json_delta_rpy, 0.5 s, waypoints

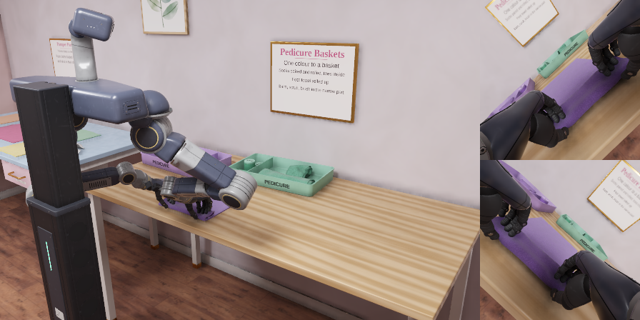R 376 -88 21, 27 3 -96, 95 17 27, 18, tips 15 29 125, 21 62 126, 4 63 126, -12 63 122, -28 65 109. L 376 72 20, 26 -4 -97, -95 18 -26, 15, tips 15 -32 125, 21 -63 126, 4 -63 125, -12 -63 122, -27 -65 110. Base. Camera -721 -1155 751, 75 58 -32, 61 -79 -2

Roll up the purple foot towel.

{"right": {"position": {"x": 3.5, "y": -0.5, "z": -1.4}, "rotation": {"roll": -0.1, "pitch": 0.5, "yaw": 0.0}, "grip": 0.00, "thumb": {"thumb_x": 0.2, "thumb_y": 8.5, "thumb_z": -0.4}, "index": {"index_x": 0.2, "index_y": -11.8, "index_z": -0.9}, "middle": {"middle_x": 0.0, "middle_y": -9.6, "middle_z": -0.1}, "ring": {"ring_x": 0.0, "ring_y": -9.8, "ring_z": 0.1}, "little": {"little_x": -0.1, "little_y": -9.6, "little_z": 0.0}}, "left": {"position": {"x": 4.2, "y": 1.2, "z": -3.0}, "rotation": {"roll": 0.1, "pitch": 0.1, "yaw": 0.1}, "grip": 0.00, "thumb": {"thumb_x": 0.2, "thumb_y": -11.2, "thumb_z": -0.4}, "index": {"index_x": 0.1, "index_y": 10.8, "index_z": -0.5}, "middle": {"middle_x": 0.4, "middle_y": 9.6, "middle_z": -0.4}, "ring": {"ring_x": 0.0, "ring_y": 10.3, "ring_z": 0.1}, "little": {"little_x": -0.1, "little_y": 9.9, "little_z": -0.5}}}
